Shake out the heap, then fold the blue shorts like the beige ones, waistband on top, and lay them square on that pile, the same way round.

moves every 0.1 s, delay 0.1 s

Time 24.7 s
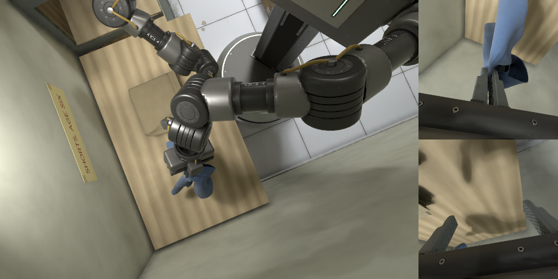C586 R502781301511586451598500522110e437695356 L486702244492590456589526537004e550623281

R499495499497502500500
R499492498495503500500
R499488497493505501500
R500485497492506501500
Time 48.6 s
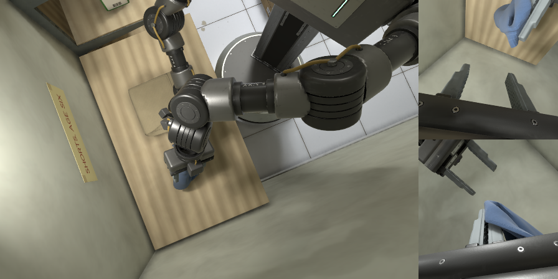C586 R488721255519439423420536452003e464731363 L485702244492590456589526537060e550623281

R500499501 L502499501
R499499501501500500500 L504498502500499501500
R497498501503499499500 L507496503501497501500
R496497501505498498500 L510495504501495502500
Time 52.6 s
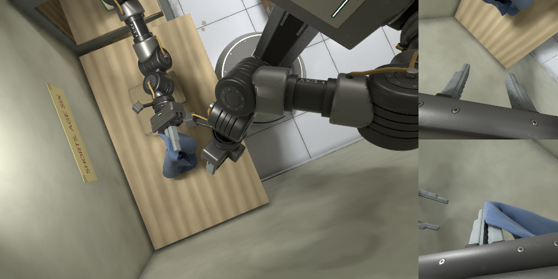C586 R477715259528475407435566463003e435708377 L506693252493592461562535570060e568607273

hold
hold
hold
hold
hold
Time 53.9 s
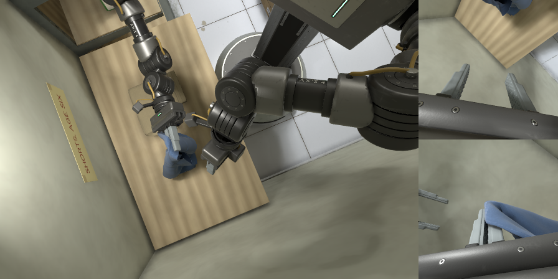C586 R477715259528475407435566463003e435708377 L506693252493592461562535570060e568607273

L500501504501497503500
L501502505502495504500
L501503506503494505500
L500503507503493506500
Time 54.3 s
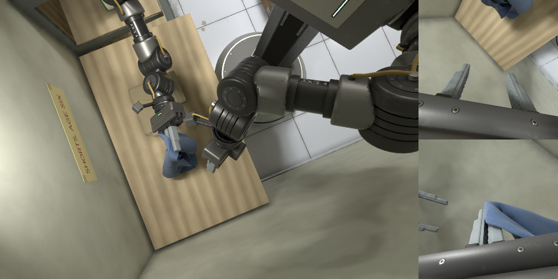C586 R477715259528475407435566463003e435708377 L506694254490592463557535574060e570607271

L500503509503492507500
L500504510504491508500
L500505510505490509500
L500505511505489510500
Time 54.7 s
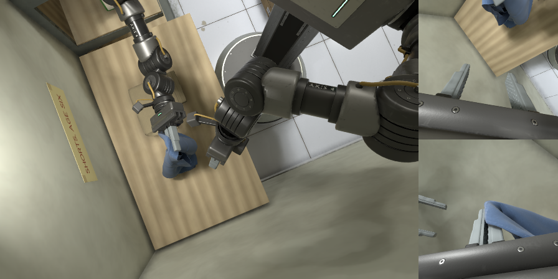C586 R477715259528475407435566463003e435708377 L506695257484593466543537582060e573609267

L500505512505488511500
L500506513505487511500
L500506512505487511500
L500506513506487511500
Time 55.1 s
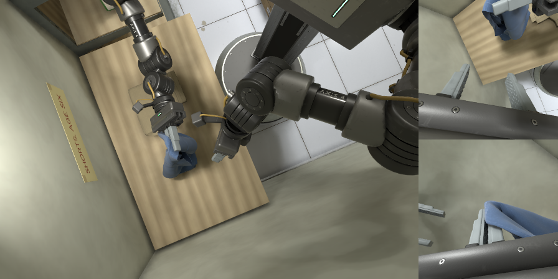C586 R477715259528475407435566463003e435708377 L506698262475592469521536591060e576612262

L500506513506487511500
L500506513506487511500
L500505513506487512500
L500505513505487512500
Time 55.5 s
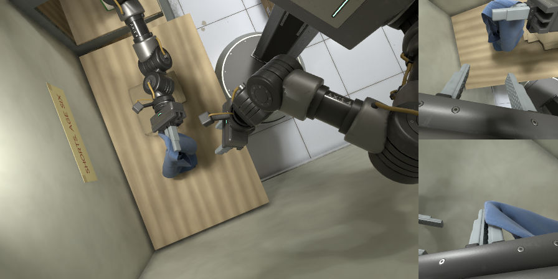C586 R477715259528475407435566463003e435708377 L506700268466590472496529596060e578615259

L500505512505487511500
L499505512506488511500
L500505511505488510500
L500505511505488510500e495502502
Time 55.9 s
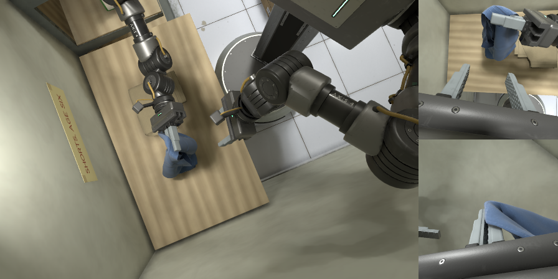C586 R477715259528475407435566463003e435708377 L506703273456585471474519595060e577618257

L500504510504490509500
L500504509504491508500
L500504508504491507500
L501503507503492507500
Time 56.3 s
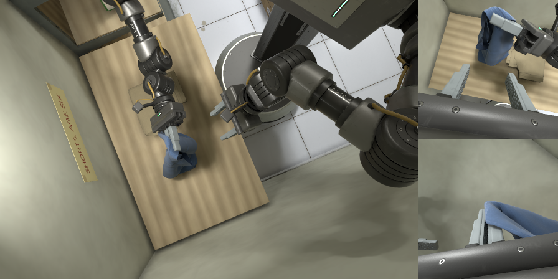C586 R477715259528475407435566463003e435708377 L505705277450581469458508590060e575619258

L501502506502494506500
L500502505502495504500
L500502503502496503500
L501501502
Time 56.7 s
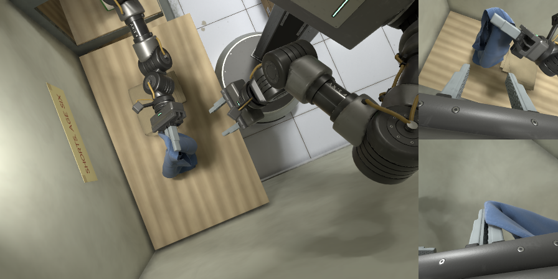C586 R477715259528475407435566463003e435708377 L505706279447578467449501586060e573620259

hold
L500500501500500500500
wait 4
L501499501
L503498501
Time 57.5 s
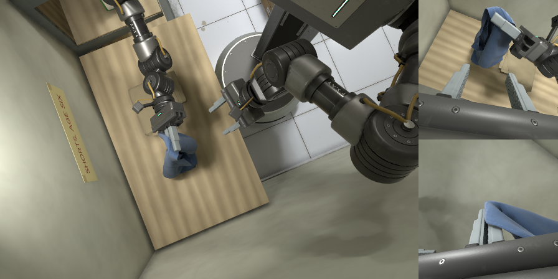C586 R477715259528475407435566463003e435708377 L506706279446578467448500586060e572620259

L504497501
L503498501
hold
hold
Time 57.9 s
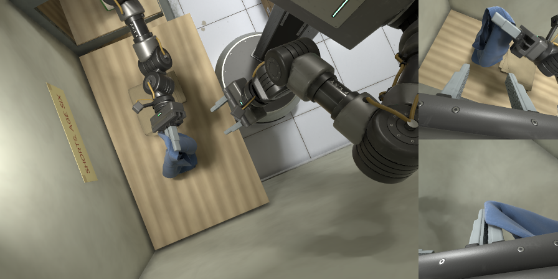C586 R477715259528475407435566463003e435708377 L507705280446578467448500586060e573619259

hold
R501498499
R501497496501499500500
R503494493503498500500
R503492491505498500500
R504490489506498499500
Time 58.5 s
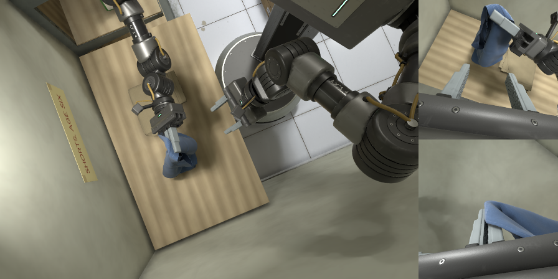C586 R478713257530478407436568464003e434706375 L507705280446578467448500586060e573619259

R504489487507498499500
R505487486508497499500
R505486485508496499500
R504485485509496499500
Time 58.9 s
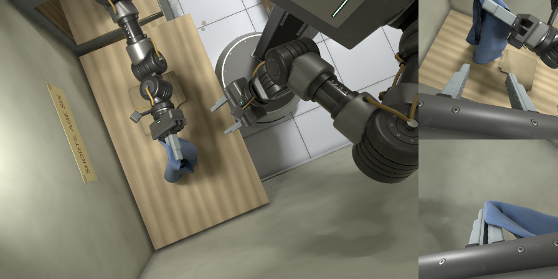C586 R479708251533487406438572469003e432698371 L507705280446578467448500586060e573619259

R504485486510496499500
R504485488510496500500
R503485490510496500500
R501487493510496499500
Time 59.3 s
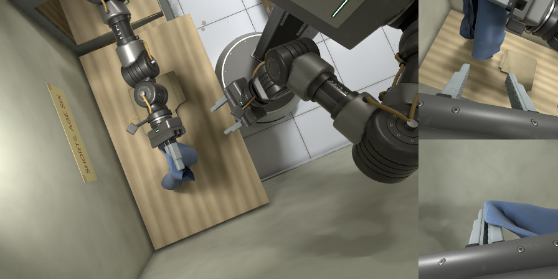C586 R481702245539500408441577476003e429688366 L507705280446578467448500586060e573619259

R500487496510496498500
R499488498510499498500
R498488499511502497500
R497489500512504496500
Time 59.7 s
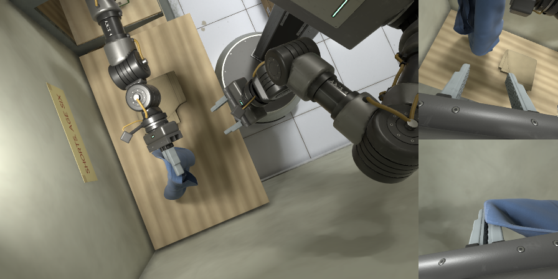C586 R481697243541513410444581486003e427679364 L507705280446578467448500586060e573619259

R497488500512505496500
R497489500513505495500
R496489500514505495500e499470493
R496489501515505495500
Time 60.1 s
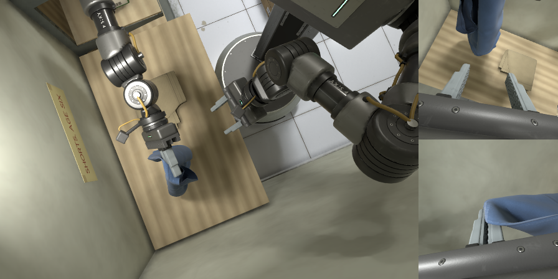C586 R479693243536527411450586505003e426668362 L507705280446578467448500586060e573619259

R496489502515506495500
R496490503515506494500
R496489503515506494500
R496489503515505495500
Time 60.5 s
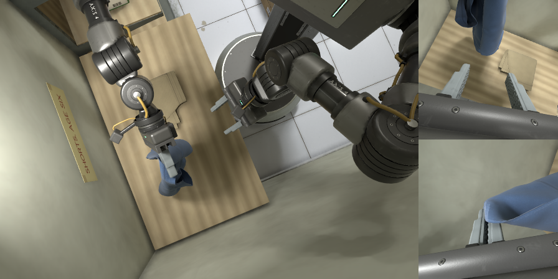C586 R477688244532543416459586529003e427657359 L507705280446578467448500586060e573619260

R496490503514505495500
R497491503514505495500
R496491504514505496500
R497490504512505496500
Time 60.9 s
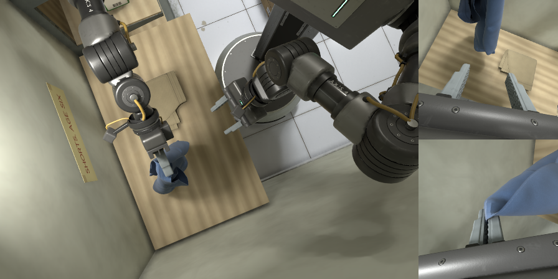C586 R475684245530558424468581549003e430647355 L507705280446578467448500586060e573619260

R497491504511504497500
R496492505511502499500
R495491506511501502500
R495492508511500504500
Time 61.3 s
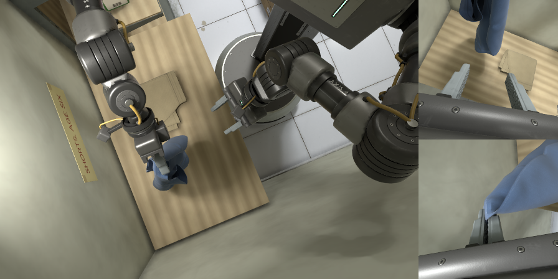C586 R473680247528569433473572564003e434639351 L507705280446578467448500586060e573619260

R495491509511500505500
R494491510510500505500
R493491511510501504500
R494493511510500504500
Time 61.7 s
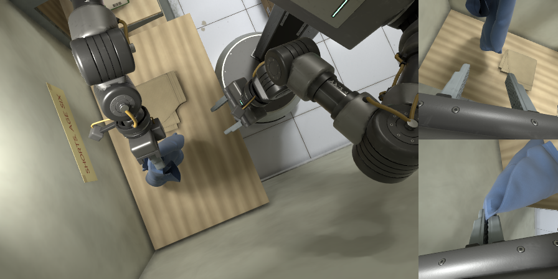C586 R471677251523580445469560574003e439630348 L507705280446578467448500586060e573619260

R494493510509500504500
R495494509507500503500
R496494508506500502500
R497496506504500502500e508487498
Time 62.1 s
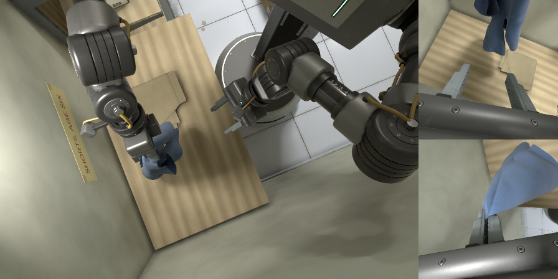C586 R468674255519587455467549581003e443623346 L507705280446578467448500586060e573619260

R498497504503500502500e506488501
hold
hold
hold
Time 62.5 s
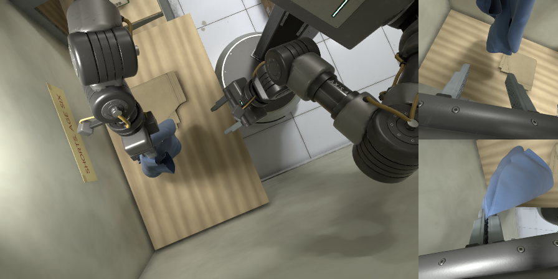C586 R467673257517589458466546582003e445620346 L507705280446578467448500586060e573619259

hold
hold
hold
hold
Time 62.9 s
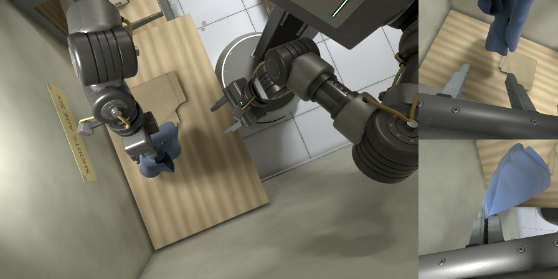C586 R467673257517589458466546582003e445620346 L507705280446578467448500586060e573619259

hold
hold
hold
hold
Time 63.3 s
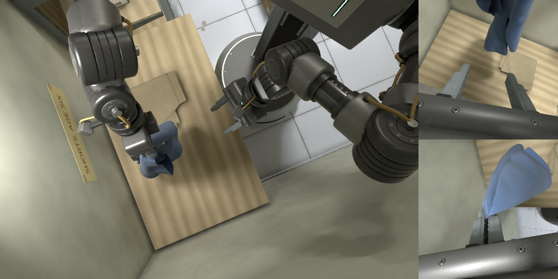C586 R467673257517589458466546582003e445620346 L507705280446578467448500586060e573619259

hold
R500499501
hold
hold
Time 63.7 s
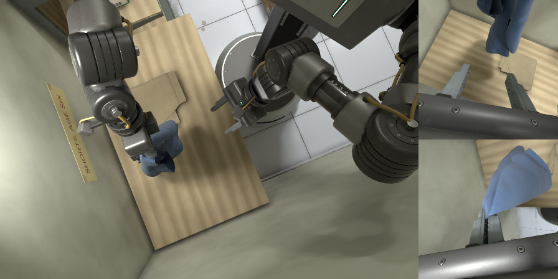C586 R467673257517589458466545582003e445620346 L507705280446578467448500586060e573619259

hold
hold
hold
hold
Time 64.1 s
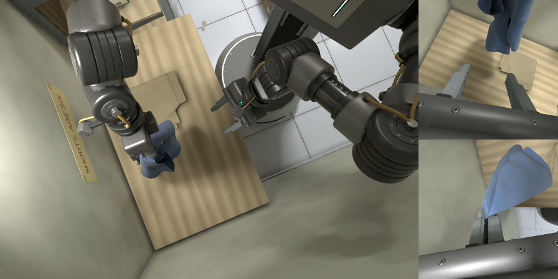C586 R467673257517589458466545582003e445620346 L507705280446578467448500586060e573619259

hold
hold
hold
hold
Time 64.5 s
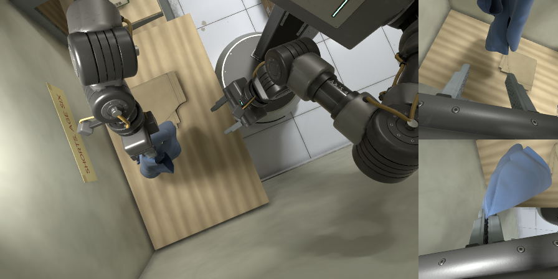C586 R467673257517589458466545582003e445620346 L507705280446578467448500586060e573619259

hold
hold
hold
hold
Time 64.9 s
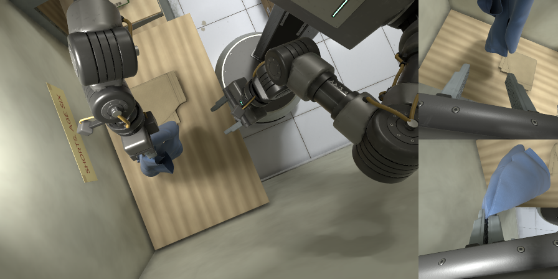C586 R467673257517589458466545582003e445620346 L507705280446578467448500586060e573619259

L499499499499500501500
L496499498499500502500
L493499497498500503500
L490499495498500504500
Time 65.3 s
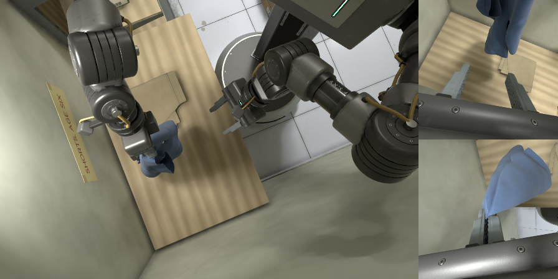C586 R467673257517589458466545582003e445620346 L505705279444576466448500586060e572620260

L487499494497501505500
L485498493497501506500
L485498493496501507500
L486498493496501507500
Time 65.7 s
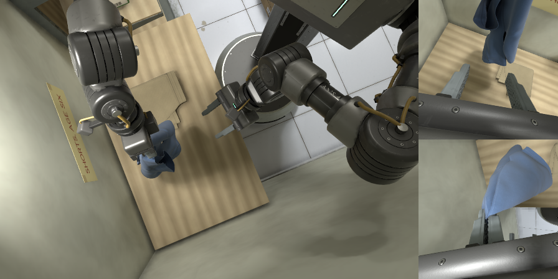C586 R467673257517589458466545582003e445620346 L499704276438569463449500586060e572624258

L487498494497501506500
L488498494497500505500
L492499496498500504500
L495499498
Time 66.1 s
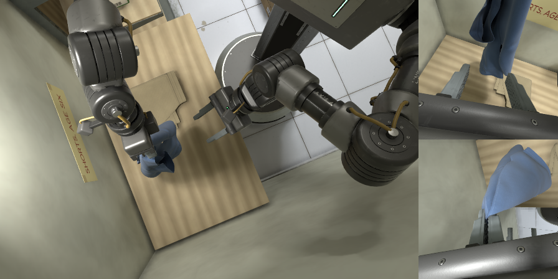C586 R467673257517589458466545582003e445620346 L494704273433563461450500587060e571627257

L498499499499500501500
hold
hold
hold
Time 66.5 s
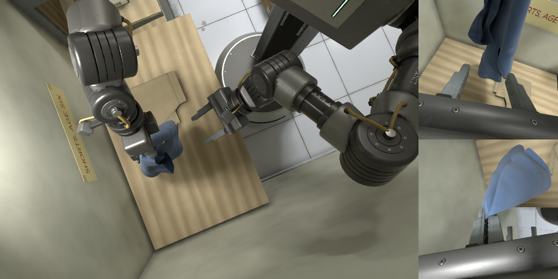C586 R467673257517589458466545582003e445620346 L493704273432562460450500587060e571627257

L499500500501500501500
L499501499502499501497
L499501498503497502500
L498502498504496503497
L497503498506495503500
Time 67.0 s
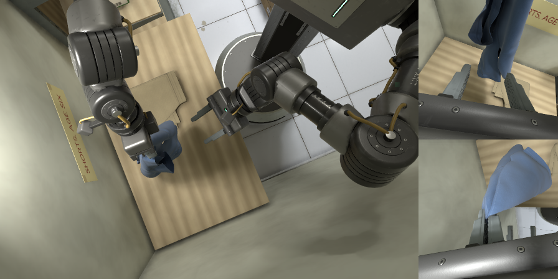C586 R467673257517589458466545582003e445620346 L493704272432562461447496585056e571629256

L497503497507494504500
L496504496508493505500
L496505496509493505500e502507496
L495505495510492506500
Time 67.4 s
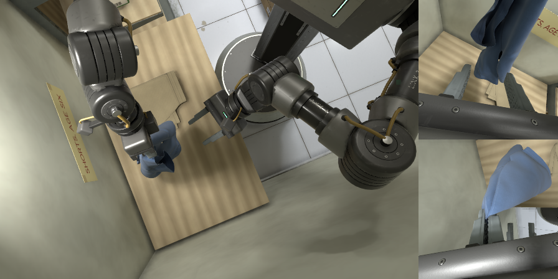C586 R467673257517589458466545582003e445620346 L491706271432562461441484579056e572632255

L495505495510491506496
L495506495511490507500
L494506495512490507500
L493506494512489507500
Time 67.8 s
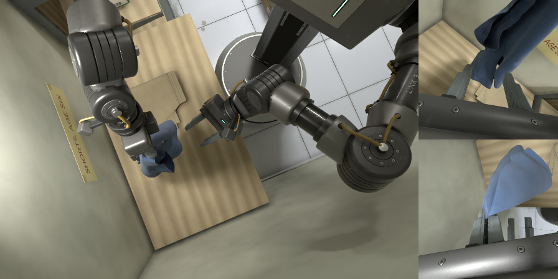C586 R467673257517589458466545582003e445620346 L489709269431561461433466565052e573638252

L494506494512489507500
L494507493513489508500
L494507493513488508496
L493507494513488508500
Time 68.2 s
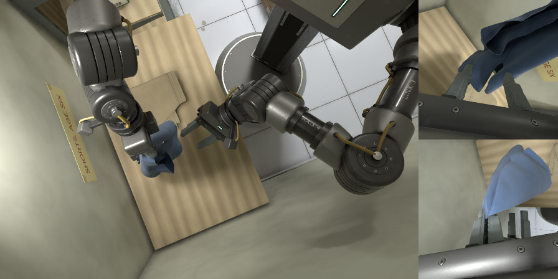C586 R467673257517589458466545582003e445620346 L486712266431561461428447545052e574644250

L493506494513489508500
L493506494513489508500
L494506494513489508500e503512497
L494507494512489508500
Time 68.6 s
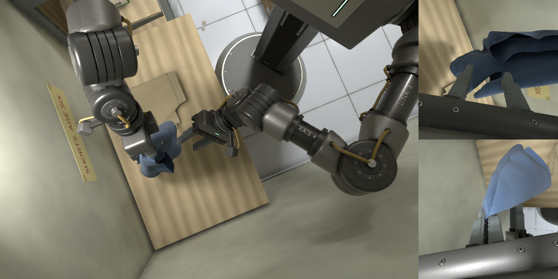C586 R467673257517589458466545582003e445620346 L482714263430560461430432521048e575651249

L494507494511490507497
L494506494511490507500
L495505495511490506495
L495505496510491506500
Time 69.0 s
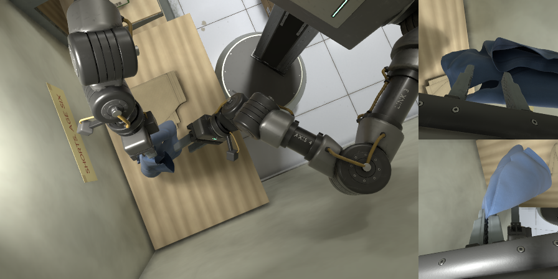C586 R467673257517589458466545582003e445620346 L480717260430560460436423498043e575657248

L495505496509492506500
L496503496508493505500
L497503497507494504500
L497503497506495504500
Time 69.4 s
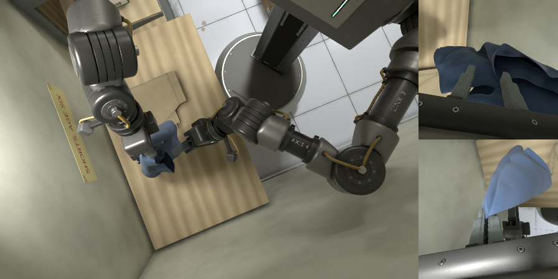C586 R467673257517589458466545582003e445620346 L478719259430560460443420480043e576662248

L498502498505496503497
L499502499503497502500
L499501499502498501500
hold
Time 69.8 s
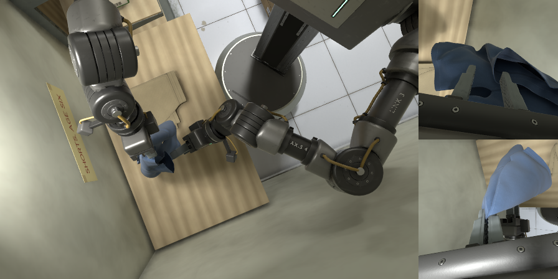C586 R467673257517589458466545582003e445620346 L477720258430559460448420472040e576664248

hold
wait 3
L499501499
L496503497
L492505496
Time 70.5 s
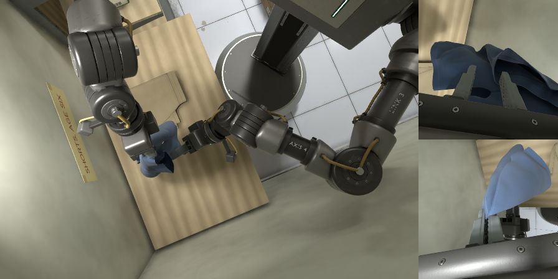C586 R467673257517589458466545582003e445620346 L476721257430560460448420471040e576664248

L489507494
L487509493
L486510493
L486510492
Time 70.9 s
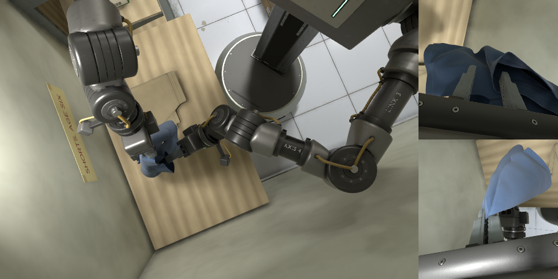C586 R467673257517589458466545582003e445620346 L471724254430560460448420471040e573667249

L488510493e493504505
L492510496e495503503
L495509497e497504502
L498508498
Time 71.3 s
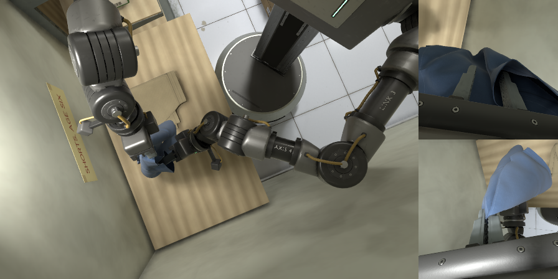C586 R467673257517589458466545582003e445620346 L466729252430560460448420471040e571669251

L500507500
L501507501
L501507501
L501506501
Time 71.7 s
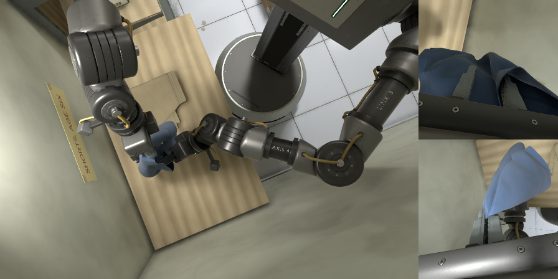C586 R467673257517589458466545582003e445620346 L466732251430560460448420471040e571671252

L502506501500500500490
L503506501
L503505501500500500480
L503505501
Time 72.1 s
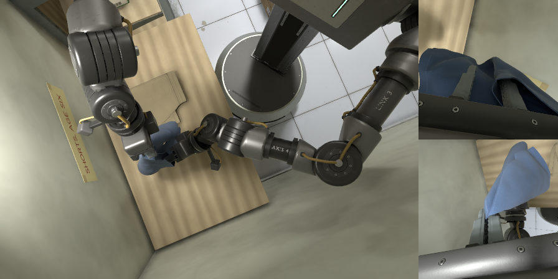C586 R467673257517589458466545582003e445621346 L467734252430559460448420471031e571672251

L504506502500500500487
L504507502
R500496500 L504508502500500499494
L504507501500500499494
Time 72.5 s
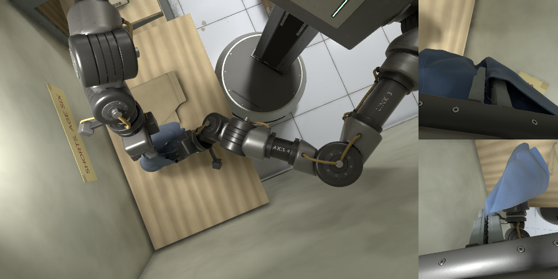C586 R467674257518589459466545583003e445621346 L468735252429558460449419471005e572673251

L504508500
L503507500
hold
hold
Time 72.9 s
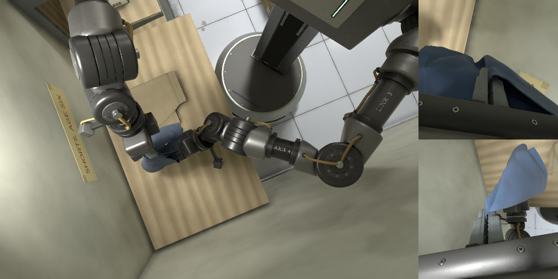C586 R467674257518589459466545583003e445621346 L468736253429558460450419471004e573673251

hold
hold
hold
R500497501 L502504499500501497500
